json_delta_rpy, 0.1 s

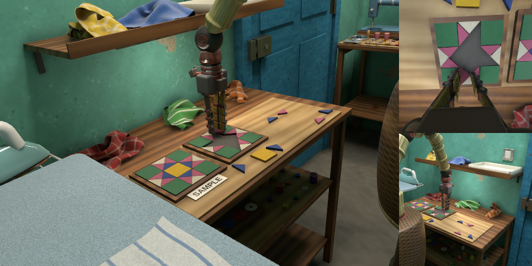R 630 243 811, 0 0 -100, -12 99 0, 26. Camera -150 893 1273, 72 -54 -43, -63 -77 -9

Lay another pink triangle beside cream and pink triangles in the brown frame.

{"arm": {"position": {"x": 1.0, "y": -0.2, "z": -2.4}, "grip": 0.16}}
